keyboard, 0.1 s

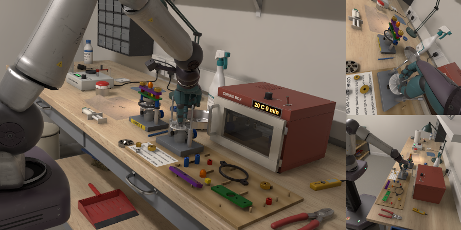R 49 349 1055, 0 100 0, 13 0 99, 16, tips 15 32 124, 23 63 125, 5 63 125, -10 40 61, -21 39 55. Base. Camera 456, 2 31 95, 100 -7 0

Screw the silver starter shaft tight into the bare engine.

> e5 x15
